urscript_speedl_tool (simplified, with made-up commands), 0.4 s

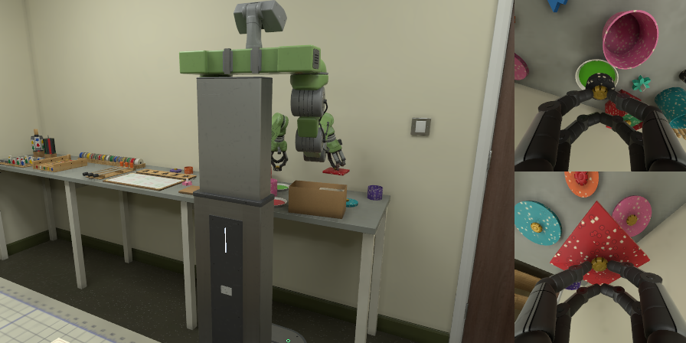R 434 387 1820, 36 93 8, -23 0 97, 21, tips 18 -19 146, 18 18 146, -18 7 142, -18 -6 142. L 111 385 1871, 0 93 37, -100 0 0, 18, tips 18 17 146, 18 -18 146, -18 -5 142, -18 5 141. Base. Camera 544, 0 22 97, 100 0 0

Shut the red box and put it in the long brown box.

right: speedl(in_tool([0.004, 0.002, -0.003, 0.00, 0.00, 0.00]), a=5)
right: rq_move(244)
right: set_thumb([0.000, 0.000, 0.000])
right: set_index([0.000, 0.000, 0.000])
right: set_middle([0.000, 0.000, 0.000])
right: set_ring([0.000, 0.000, 0.000])
left: speedl(in_tool([-0.001, 0.005, 0.000, 0.00, 0.00, 0.00]), a=5)
left: rq_move(247)
left: set_thumb([0.000, 0.000, 0.000])
left: set_index([0.000, 0.000, 0.000])
left: set_middle([0.000, 0.000, 0.000])
left: set_ring([0.000, 0.000, 0.000])
set_base([-0.020, 0.159, 0.005])
